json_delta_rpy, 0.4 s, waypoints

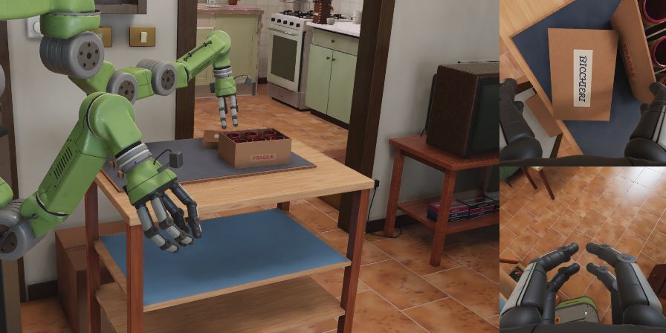R 512 -208 143, 62 -11 -78, -20 -98 -2, 10, tips 18 -13 147, 18 13 146, -18 13 146, -18 -13 146. L 329 780 92, 20 5 -98, 25 -97 0, 126, tips 18 97 130, 18 -97 132, -18 -98 132, -18 98 132. Base. Camera 824 -1128 618, -20 92 -33, 97 23 6

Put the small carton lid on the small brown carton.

{"right": {"position": {"x": 0.0, "y": 0.3, "z": 0.0}, "thumb": {"thumb_x": 0.0, "thumb_y": 0.0, "thumb_z": -0.6}, "index": {"index_x": 0.0, "index_y": 0.3, "index_z": 0.1}, "middle": {"middle_x": 0.0, "middle_y": -0.1, "middle_z": 0.5}, "ring": {"ring_x": 0.0, "ring_y": 0.1, "ring_z": 0.5}}, "left": {"position": {"x": 0.6, "y": 0.0, "z": -18.5}, "thumb": {"thumb_x": 0.0, "thumb_y": -12.3, "thumb_z": 9.7}, "index": {"index_x": 0.0, "index_y": 14.5, "index_z": 9.8}, "middle": {"middle_x": 0.0, "middle_y": 14.2, "middle_z": 8.8}, "ring": {"ring_x": 0.0, "ring_y": -14.5, "ring_z": 9.8}}, "base": {"forward": 0.0, "left": 0.1, "turn_left": 0.0}}
